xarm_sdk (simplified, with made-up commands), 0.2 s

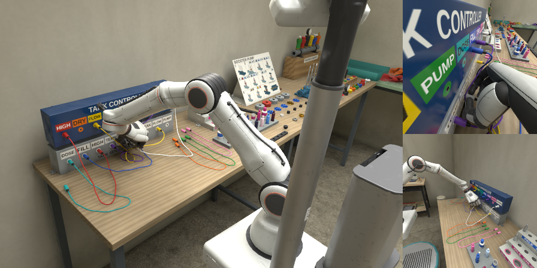R 823 90 43, 51 5 -86, 10 -100 0, 0, tips 24 52 154, 26 83 156, 9 61 100, -14 57 88, -30 56 80. Base. Camera -295 652 746, 66 -60 -46, -65 -76 6
arm.set_servo_cartesian([823.0, 89.8, 43.3, -180.0, -30.9, 5.6])
arm.set_gripper_position(0)
arm.move_thumb(24.2, 51.8, 153.6)
arm.move_index(25.9, 83.1, 156.3)
arm.move_middle(9.1, 61.5, 100.3)
arm.move_ring(-13.8, 57.0, 88.2)
arm.move_little(-30.1, 55.8, 79.5)
base.move(0.0, 0.0, 0.0)

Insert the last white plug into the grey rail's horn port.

arm.set_servo_cartesian([813.6, 88.1, 40.0, -180.0, -30.8, 6.1])
arm.set_gripper_position(29)
arm.move_thumb(24.8, 47.3, 154.7)
arm.move_index(24.3, 85.4, 156.6)
arm.move_middle(9.1, 61.5, 103.3)
arm.move_ring(-13.8, 57.0, 91.2)
arm.move_little(-30.1, 55.8, 81.5)
base.move(-0.3, -0.1, 0.0)
